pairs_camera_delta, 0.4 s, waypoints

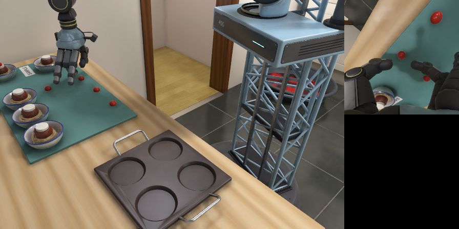R -382 -185 1132, 1 81 58, -18 58 -80, 41, tips 0 -33 157, 30 124 157, 0 32 160, -30 122 159. Base. Camera 552, -1 -81 -59

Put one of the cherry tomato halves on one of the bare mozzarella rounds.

position x=-1 y=+37 z=+26 grip=-7 thumb thumb_x=+0 thumb_y=+3 thumb_z=+0 index index_x=+0 index_y=+0 index_z=+1 middle middle_x=+0 middle_y=-3 middle_z=+0 ring ring_x=+0 ring_y=+3 ring_z=-3 | base forward=+0 left=+0 turn_left=+0.0
